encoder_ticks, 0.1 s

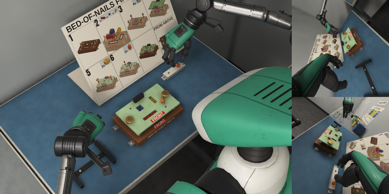R joints 101 71 -94 94 124 -68 -59, 496 -278 84, 0 3 -100, 25 97 2, 28, tips 15 25 124, 24 68 126, 7 68 125, -10 40 66, -21 39 60. L joints 94 77 -78 127 95 -49 -38, 463 164 142, 44 1 -90, -17 98 -7, 46, tips 15 -17 124, 24 -78 126, 6 -78 126, -10 -40 66, -22 -39 60. Torso joints 236. Camera -102 498 1156, 42 -43 -80, -73 -68 -1
3203,2855,976,3116,3455,1279,1377,28,15,25,124,24,68,126,7,68,125,-10,40,66,-21,39,60,3116,2922,1159,3496,3134,1485,1616,46,15,-17,124,24,-78,126,6,-78,126,-10,-40,66,-22,-39,60,236

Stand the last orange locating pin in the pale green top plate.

3222,2859,927,3072,3463,1308,1360,28,15,25,124,24,68,126,7,68,125,-10,40,65,-22,39,59,3120,2923,1161,3497,3137,1482,1616,46,14,-16,125,24,-78,126,6,-78,126,-10,-40,65,-22,-39,60,234
